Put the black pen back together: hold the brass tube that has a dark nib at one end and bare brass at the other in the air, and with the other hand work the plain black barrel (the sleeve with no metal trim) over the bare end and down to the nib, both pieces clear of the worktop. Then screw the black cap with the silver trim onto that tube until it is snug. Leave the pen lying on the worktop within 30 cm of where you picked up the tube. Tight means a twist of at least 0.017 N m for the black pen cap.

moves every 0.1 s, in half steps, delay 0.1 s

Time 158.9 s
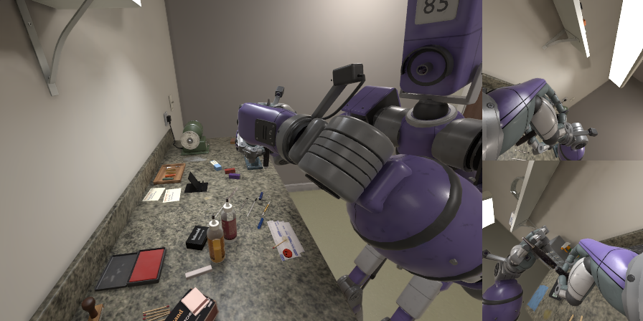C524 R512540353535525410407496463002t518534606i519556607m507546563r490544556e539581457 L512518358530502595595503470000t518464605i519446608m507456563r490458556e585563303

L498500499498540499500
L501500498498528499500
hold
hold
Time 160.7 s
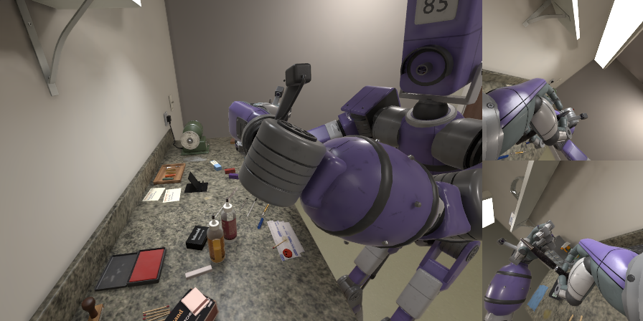C524 R512541353535525410407497463002t518534606i520556607m507546563r490544556e539581457 L513518358554504584584503446010t517471606i518436608m507456568r490459561e575548317

Lm500500504r500500503
Lm500500502
Lm500500502
hold
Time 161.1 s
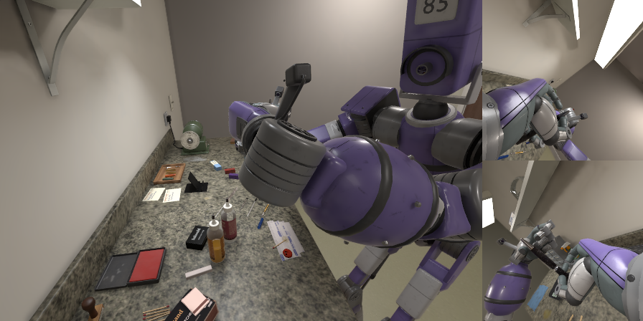C524 R512541353535525410407497463002t518534606i520556607m507546563r490544556e539581457 L513518358554504584584503446010t518471606i518435607m506457573r490460566e575548317

L500500500502496501500
L498500499502480501500
L500502496503464499500e545568433
L503500495503450499500
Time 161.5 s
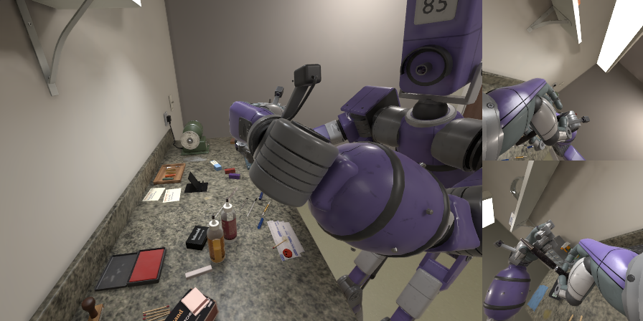C524 R512541353535525410407497463002t518534606i520556607m507546563r490544556e539581457 L513518358545503589589503455010t518471606i518435607m506457574r490460566e577552314

L504502497503440499500
L504500500504432500500
L506500501504426500500
L509498500505436503500
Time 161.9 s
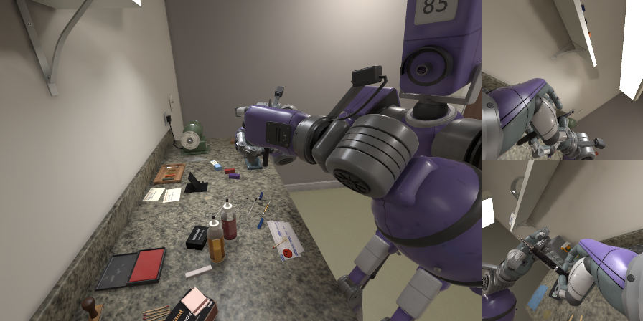C524 R512541353535525410407497463002t518534606i520556607m507546563r490544556e539581457 L511519357499501600600503501010t518471606i518435607m506457574r490460566e592565297

L508496502505452503500
L504498505504462502500
L503498504502462501500
L503500504502456501500e482548522
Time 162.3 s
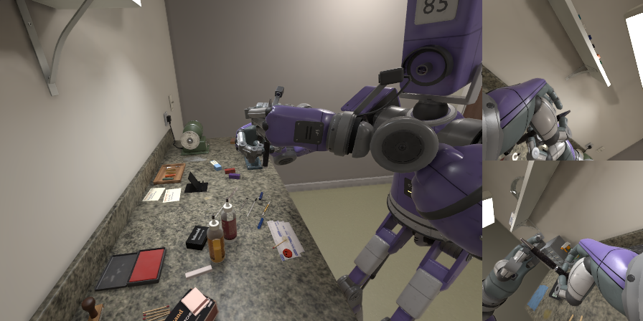C524 R512541353535525410407497463002t518534606i520556607m507546563r490544556e539581457 L511519358464499593593504536010t518471606i518435607m506457574r490460566e605560287

L501498503504444502500e451578556
L501498498505434503500
L501496498505426503500
L502498501506422501500
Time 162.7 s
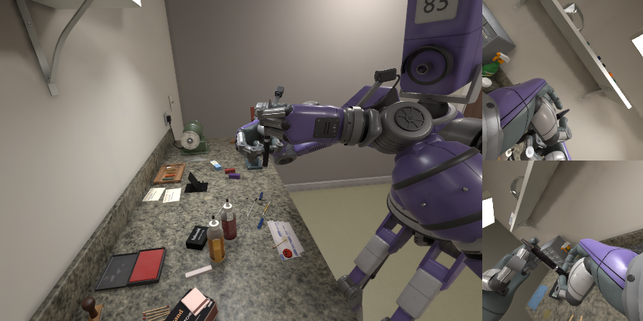C524 R512541353535525410407497463002t518534606i520556607m507546563r490544556e539581457 L511519357429496570570504571010t518471606i518435607m506457574r490460566e597572295

L503498504505422503500e417488588
L502500505505430503500
L501500503504438502500
L501500503503448499500e455468562
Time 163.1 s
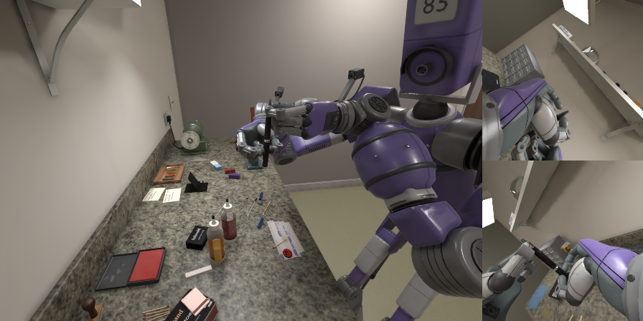C524 R512541353535525410407497463002t518534606i520556607m507546563r490544556e539581457 L511518356403492524524502597010t518471606i518435607m506457574r490460566e581571312

L500502504501468498500
hold
hold
L499500497500498500500
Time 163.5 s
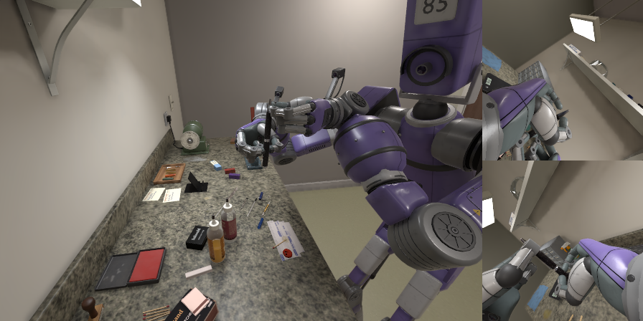C524 R512541353535525410407497463002t518534606i520556607m507546563r490544556e539581457 L511518355400492505505501600010t518471606i518435607m506457574r490460566e575567321

hold
L499500502
hold
hold
Lt500496500i500504500
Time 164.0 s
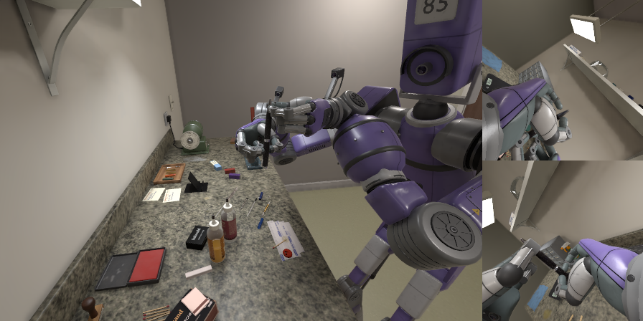C524 R512541353535525410407497463002t518534606i520556607m507546563r490544556e539581457 L510518355400492504504501600010t518471606i518435607m506457574r490460566e575567321

Li500505500
hold
Lt500498500i501505500
Li501505500
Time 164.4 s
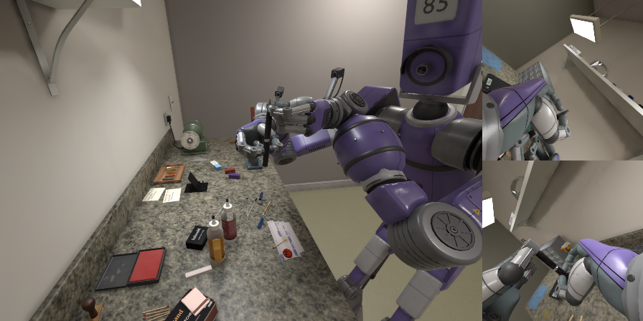C524 R512541353535525410407497463002t518534606i520556607m507546563r490544556e539581457 L510518355400492504504501600004t518467606i518440608m506457574r490460566e575567321

Lt500498500i501505500
Lt500497500i500505500
Li500505500
Lt500499499i500502498m500500499
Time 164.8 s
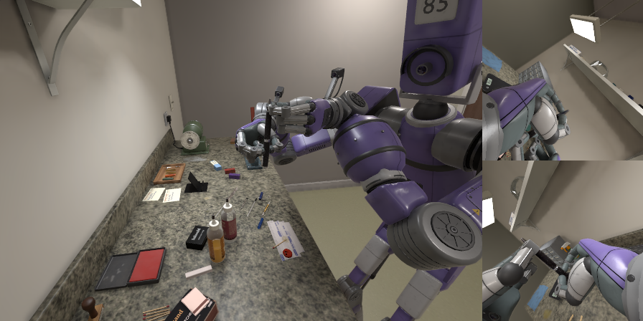C524 R512541353535525410407497463002t518534606i520556607m507546563r490544556e539581457 L510518355400492504504501600000t517465606i519445608m506457574r490460566e575567321

Lt501495497i501505496m500500497r500500498
Lt501491494i502509493r500500497
Lt501490495m500500497
Lt501490495i502510494m500500497r500500497
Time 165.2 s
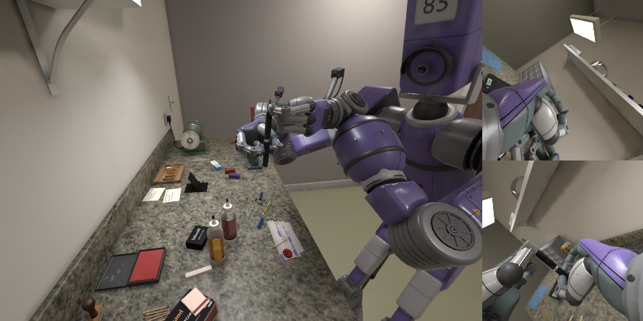C524 R512541353535525410407497463002t518534606i520556607m507546563r490544556e539581457 L510518355400492504504501600000t518464605i519446607m506457572r490460564e575567321

Lm500500497r500500497
Lm500500497
Li501510495m500500497r500500497
hold
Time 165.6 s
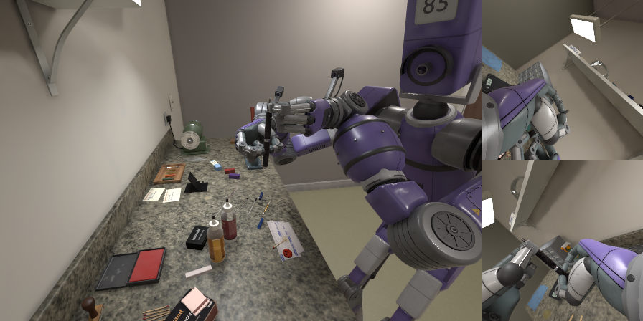C524 R512541353535525410407497463002t518534606i520556607m507546563r490544556e539581457 L510518355400492504504501600000t518464606i520446607m506456568r490460560e575567321

Lm500500497r500499497
Rt502508496i500493496
hold
Lm500499498r500499499
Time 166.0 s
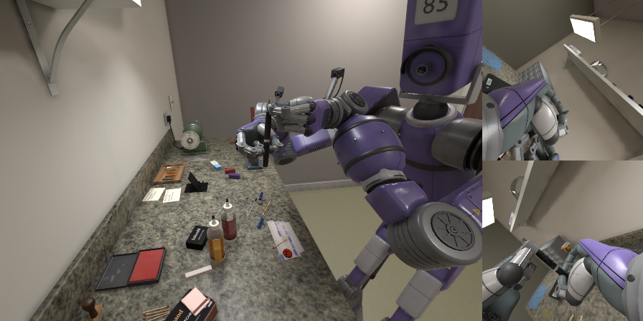C524 R512541353535525410407497463002t518534606i519556607m507546563r490544556e539581457 L510518355400492504504501600000t517464606i519446608m506456565r490459557e575567321

Rt502509496i502492496 L500502500500510500500
Rt502511494i502490495 L499502497498532499500
L498500495498554499500e548530432
Rt502509496i501492496 L498500495496570498500
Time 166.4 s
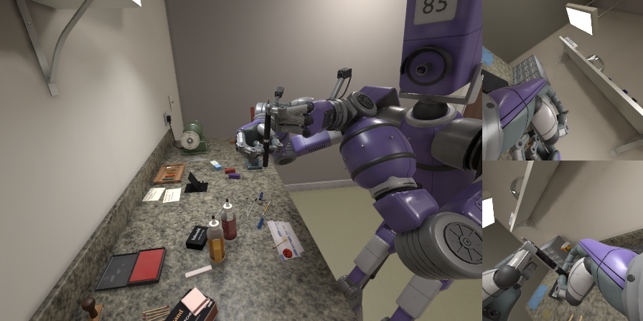C524 R512541353535525410407497463001t518534606i519556607m507546563r490544556e539581457 L510518356402493520520502598000t517464606i519446608m506455563r490458556e577569318

Rt501508496 L498502495495578497500e580524406
L497504496495582497500
Rt502510495i502491495 L499502497496580498500e579490419
Rt502512494i502489493 L499500497498572499500
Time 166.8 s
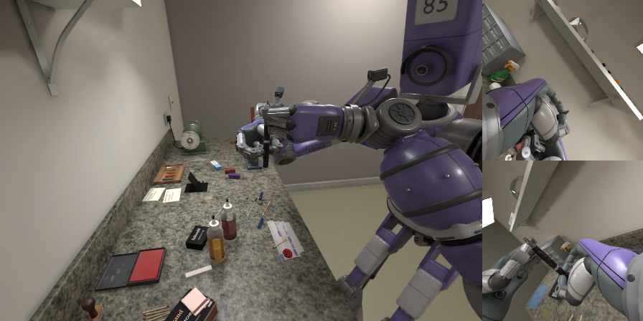C524 R512541353535525410407497463001t518534606i519556608m507546563r490544556e539582457 L510519357428496570569504572000t518464606i519446608m506455563r490458556e592574300

Rt502514493i502487492 L501498494500554500500
Rt503515491i502485490 L499498493500528500500
Rt503517490i502484489
Rt502514493i502487492m500500499 L500500500
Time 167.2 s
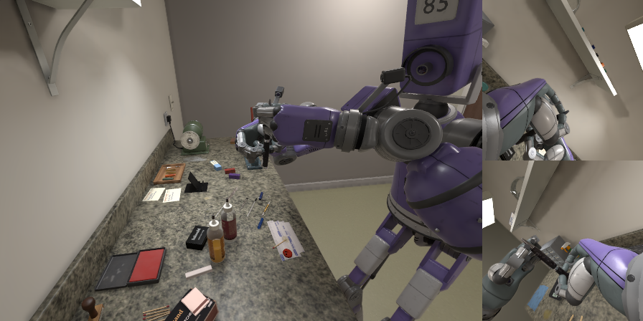C524 R512541353535525410407496463001t518535606i519556607m507546563r490544556e539581457 L511518357454497589588504546000t518464606i519446608m506455563r490458556e602568290

Rt503513493
hold
Rt502508496i501491495r500500499
Rt501507497i500492495
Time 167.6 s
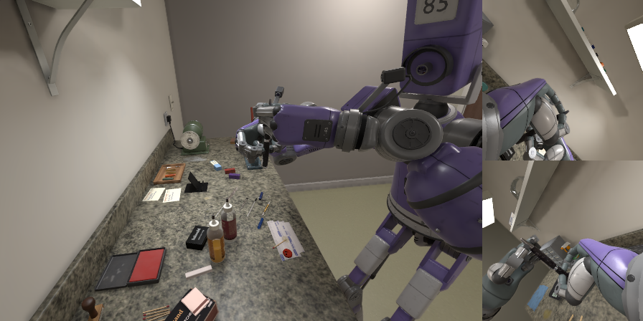C524 R512541353535525410407497463001t519535606i521556608m507546562r490544556e539581457 L511518357454497589588504546000t518464606i519446608m506455563r490458556e602568290

hold
Rt501509496i499491494 L500502500500508500500
Rt501508496i500492495r500500501 L497504501498524499500
Rt502509496m500500501 L496502498498536499500e505476491
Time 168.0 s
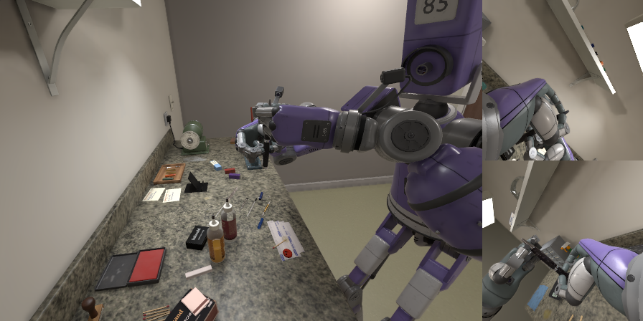C524 R512541353535525410407497463001t518534606i519556608m507546562r490544555e539581457 L511519358458497591591504542000t518464606i519447608m506455563r490458556e602567290

Rt502511495i502490494 L494500495498544499500e477508518
Rt503513494i503488493 L495500497498552499500e451528543
Rt502511494i502489493 L496500503498558499500
Rt502508496i502492495m500500499 L496500503497560501500
